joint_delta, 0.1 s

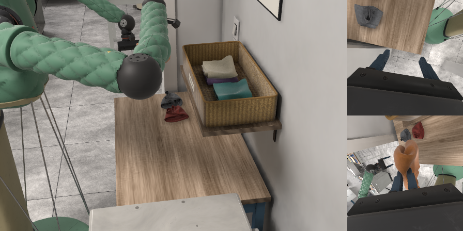R joints 88 40 -87 126 94 -56 83, 594 56 1248, -1 59 -81, 1 -81 -59, 13. L joints 63 90 -94 120 95 -53 -67, 497 492 960, 1 -37 -93, -100 -1 -1, 79. Torso joints 857. Base. Camera 495 -1550 1871, 9 85 -52, 99 -12 -3

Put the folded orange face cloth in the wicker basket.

R508532533491559483455494 L501475506497473487539504 B500500500
